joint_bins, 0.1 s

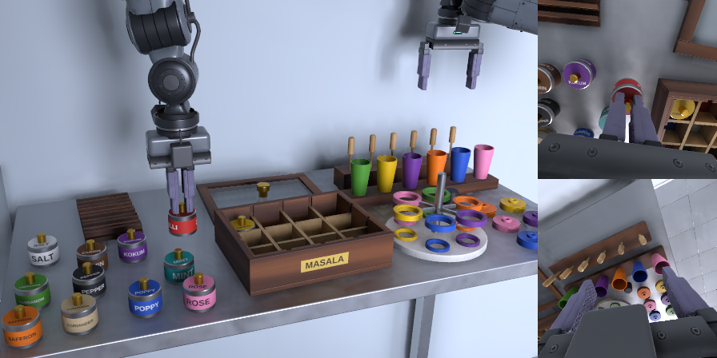R joints 10 1 -44 105 21 -112 24, 377 -5 217, 0 0 -100, 0 -100 0, 94. L joints -1 95 -81 108 -7 -12 -76, 79 539 91, 0 0 -100, 20 -98 0, 12. Torso joints 755. Base. Camera -786 469 479, 92 -8 -37, -8 -100 0

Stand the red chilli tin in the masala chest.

128 128 128 128 128 128 128 255 129 133 128 135 128 126 143 0 128 128 128 128
